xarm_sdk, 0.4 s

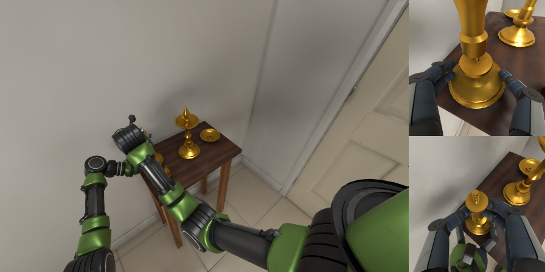R 723 26 969, 63 -38 -68, -50 -86 1, 13, tips 0 -15 145, 12 15 147, -12 16 146. L 719 28 830, 59 -66 -46, -78 -62 -11, 79, tips 0 49 146, 12 -47 147, -12 -48 146. Base. Camera 112 -29 1478, 69 -26 -67, -36 -93 0
right.set_servo_cartesian([722.7, 25.8, 968.5, 179.0, -46.9, -29.6])
right.set_gripper_position(89)
right.move_thumb(0.0, -14.9, 144.9)
right.move_index(11.5, 15.3, 146.5)
right.move_middle(-11.5, 15.6, 146.1)
left.set_servo_cartesian([719.5, 27.5, 830.0, -166.6, -61.7, -63.4])
left.set_gripper_position(533)
left.move_thumb(0.0, 48.8, 145.8)
left.move_index(11.5, -47.0, 147.0)
left.move_middle(-11.5, -47.6, 146.5)
base.move(0.0, 0.0, 0.0)

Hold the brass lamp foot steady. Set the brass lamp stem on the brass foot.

right.set_servo_cartesian([721.9, 26.4, 962.5, 178.7, -45.9, -29.4])
right.set_gripper_position(1)
right.move_thumb(0.0, 4.1, 136.7)
right.move_index(11.5, -1.7, 139.5)
right.move_middle(-11.5, 0.7, 140.1)
left.set_servo_cartesian([719.4, 28.2, 825.9, -166.6, -61.3, -63.3])
left.set_gripper_position(516)
left.move_thumb(0.0, 46.9, 146.3)
left.move_index(11.5, -46.7, 147.0)
left.move_middle(-11.5, -46.6, 147.0)
